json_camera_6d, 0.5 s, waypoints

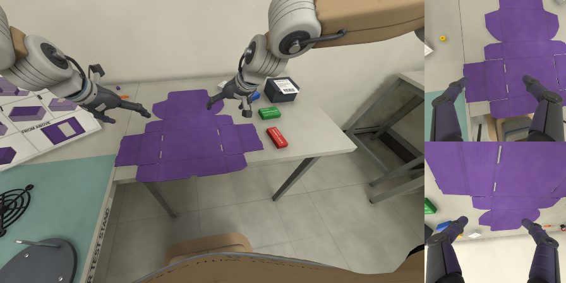R 47 -119 528, -25 21 95, -96 7 -27, 100, tips 0 -59 146, 0 57 147. L -259 -74 477, 10 21 97, 99 -14 -7, 99, tips 0 59 146, 0 -57 147. Base. Head -9 50. Camera 1273, 0 -63 -77
{"right": {"position": [0.047, -0.119, 0.528], "rotation": [0.126, 0.976, -0.178, -0.960, 0.074, -0.272], "gripper": 0.100, "thumb": [0.000, -0.059, 0.146], "index": [0.000, 0.057, 0.147]}, "left": {"position": [-0.259, -0.074, 0.477], "rotation": [-0.124, -0.967, 0.225, 0.987, -0.143, -0.073], "gripper": 0.099, "thumb": [0.000, 0.059, 0.146], "index": [0.000, -0.057, 0.147]}, "base": [0.000, 0.000, 0.000], "head": [-0.150, 0.881]}

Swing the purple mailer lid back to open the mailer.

{"right": {"position": [0.049, -0.122, 0.531], "rotation": [0.123, 0.979, -0.164, -0.958, 0.075, -0.275], "gripper": 0.101, "thumb": [0.000, -0.059, 0.146], "index": [0.000, 0.058, 0.146]}, "left": {"position": [-0.239, -0.089, 0.506], "rotation": [-0.123, -0.980, 0.154, 0.986, -0.139, -0.098], "gripper": 0.100, "thumb": [0.000, 0.058, 0.146], "index": [0.000, -0.058, 0.147]}, "base": [0.000, 0.001, 0.001], "head": [-0.132, 0.876]}
